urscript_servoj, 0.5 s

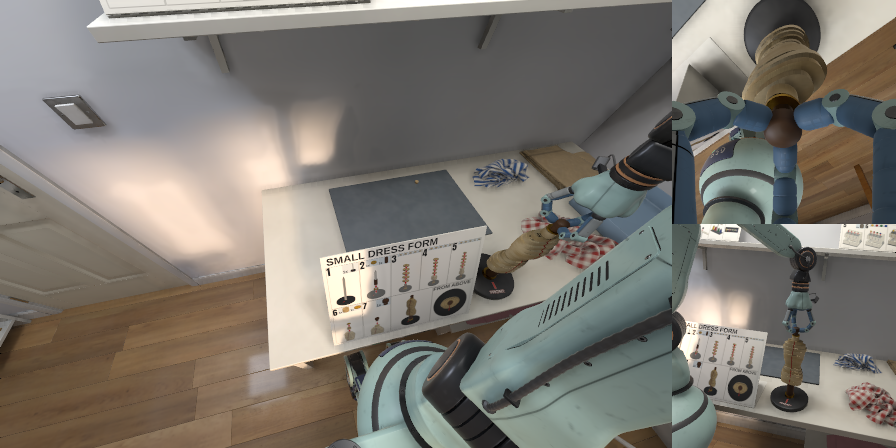R joints 61 7 109 7 60 93, 205 -362 302, 0 -1 -100, -93 -37 0, 19, tips 0 -18 132, 16 7 131, -14 9 131. Torso joints 285. Base. Camera 42 195 725, 55 -13 -82, -22 -97 0
servoj([1.0693, 0.1173, 1.9100, 0.1249, 1.0415, 1.6308])
rq_move(221)
set_thumb([0.000, -0.018, 0.132])
set_index([0.016, 0.007, 0.131])
set_middle([-0.014, 0.009, 0.131])
set_torso([0.285])
set_base([0.000, 0.000, 0.0000])

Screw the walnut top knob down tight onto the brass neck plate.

servoj([1.0697, 0.1232, 1.9122, 0.1248, 1.0342, 1.8445])
rq_move(247)
set_thumb([0.000, -0.002, 0.121])
set_index([-0.005, 0.001, 0.117])
set_middle([0.002, -0.007, 0.115])
set_base([0.000, 0.000, -0.0001])
